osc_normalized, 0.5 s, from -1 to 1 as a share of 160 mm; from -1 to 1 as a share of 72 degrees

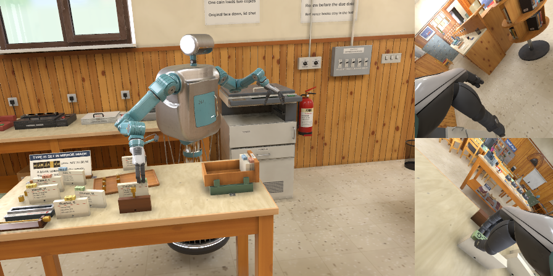R 299 -660 90, 0 -1 -100, 71 -71 1, 13, tips 15 33 124, 21 60 125, 4 61 125. L 345 470 220, 0 0 -100, -85 -52 0, 96, tips 15 12 123, 21 -106 124, 4 -106 125. Base. Camera 1280 -1414 631, -60 74 -30, 78 62 -5

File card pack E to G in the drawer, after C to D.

[0.000, 0.000, 0.000, 0.000, 0.000, 0.000, 1.00, 0.000, 0.006, 0.000, 0.003, -0.008, -0.001, 0.000, -0.011, -0.007, 0.000, 0.000, 0.000, 0.000, 0.000, 0.000, -1.00, 0.000, 0.000, 0.000, 0.000, 0.000, 0.000, 0.000, 0.000, 0.000, 0.000, 0.000, 0.000]
